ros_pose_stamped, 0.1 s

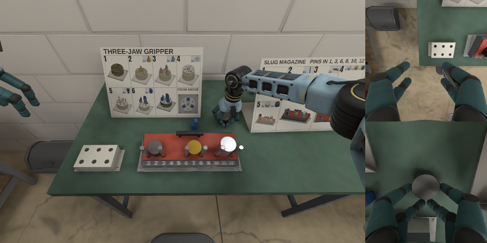R 573 -186 31, 0 0 -100, 0 -100 0, 49, tips 19 -33 131, 19 32 131, -19 9 131, -19 -9 131. L 399 413 289, 0 0 -100, 0 -100 0, 61, tips 19 39 131, 19 -39 131, -19 -39 131, -19 39 131. Base. Head 0 50. Camera 131 1 554, 64 0 -77, 0 -100 0
right_pose: {position: {x: 0.5731, y: -0.1862, z: 0.0310}, orientation: {x: 1.000, y: 0.002, z: -0.001, w: 0.001}}
right_gripper: {position: 0.0491}
right_thumb: {thumb_x: 0.0189, thumb_y: -0.0330, thumb_z: 0.1309}
right_index: {index_x: 0.0186, index_y: 0.0323, index_z: 0.1310}
right_middle: {middle_x: -0.0186, middle_y: 0.0094, middle_z: 0.1310}
right_ring: {ring_x: -0.0186, ring_y: -0.0093, ring_z: 0.1311}
left_pose: {position: {x: 0.3994, y: 0.4132, z: 0.2895}, orientation: {x: 1.000, y: -0.001, z: 0.000, w: 0.001}}
left_gripper: {position: 0.0613}
left_thumb: {thumb_x: 0.0186, thumb_y: 0.0386, thumb_z: 0.1314}
left_index: {index_x: 0.0186, index_y: -0.0389, index_z: 0.1313}
left_middle: {middle_x: -0.0186, middle_y: -0.0389, middle_z: 0.1311}
left_ring: {ring_x: -0.0186, ring_y: 0.0389, ring_z: 0.1309}
base: {forward: 0.0000, left: 0.0000, turn_left: 0.000}
head: {pan: 0.000, tilt: 0.872}

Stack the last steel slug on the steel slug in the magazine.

right_gripper: {position: 0.0489}
right_thumb: {thumb_x: 0.0189, thumb_y: -0.0328, thumb_z: 0.1309}
right_index: {index_x: 0.0186, index_y: 0.0327, index_z: 0.1309}
right_middle: {middle_x: -0.0186, middle_y: 0.0058, middle_z: 0.1310}
right_ring: {ring_x: -0.0186, ring_y: -0.0057, ring_z: 0.1311}
left_pose: {position: {x: 0.3994, y: 0.4131, z: 0.2895}, orientation: {x: 1.000, y: -0.001, z: 0.000, w: 0.001}}
left_gripper: {position: 0.0611}
left_index: {index_x: 0.0186, index_y: -0.0392, index_z: 0.1316}
left_middle: {middle_x: -0.0186, middle_y: -0.0388, middle_z: 0.1305}
left_ring: {ring_x: -0.0186, ring_y: 0.0382, ring_z: 0.1309}
base: {forward: 0.0000, left: 0.0002, turn_left: 0.000}
